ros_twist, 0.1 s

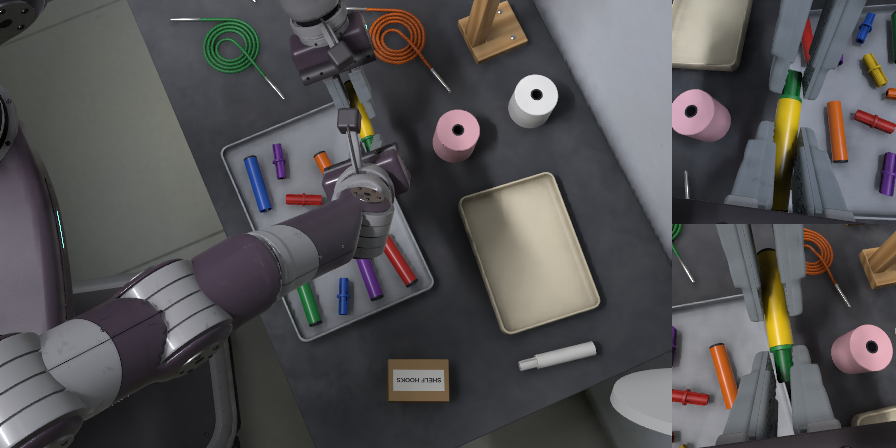R 510 166 139, 17 60 -79, 95 13 30, 16. L 503 224 139, 26 -59 -77, -96 -13 -23, 18. Base. Camera 413 -212 1370, 3 23 -97, 99 -15 0

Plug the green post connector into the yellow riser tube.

right_twist: {linear: {x: 0.000, y: 0.000, z: 0.000}, angular: {x: 0.00, y: 0.00, z: 0.00}}
right_gripper: {position: 0.025}
left_twist: {linear: {x: 0.000, y: 0.000, z: 0.000}, angular: {x: 0.00, y: 0.00, z: 0.00}}
left_gripper: {position: 0.000}
cmd_vel: {linear: {x: 0.000, y: 0.000}, angular: {z: 0.00}}
